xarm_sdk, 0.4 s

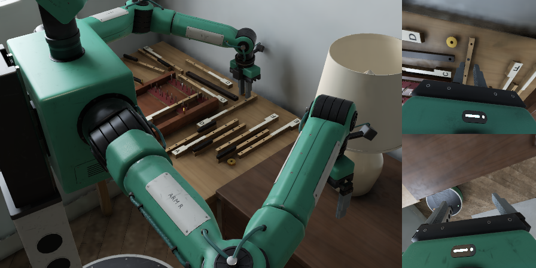R 416 -480 1058, 0 0 -100, 0 -100 0, 110. L 689 233 834, 0 0 -100, 17 -99 0, 22. Base. Camera -146 -1037 1824, 36 71 -61, 87 -49 -5
right.set_servo_cartesian([416.4, -479.5, 1057.9, -179.9, 0.2, 0.0])
right.set_gripper_position(850)
left.set_servo_cartesian([688.7, 232.5, 834.0, -179.8, 0.0, 9.9])
left.set_gripper_position(173)
base.move(0.0, 0.0, 0.0)

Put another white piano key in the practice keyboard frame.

right.set_servo_cartesian([416.5, -479.3, 1058.0, -179.9, 0.2, 0.0])
left.set_servo_cartesian([688.0, 235.5, 804.1, -179.7, 0.0, 9.9])
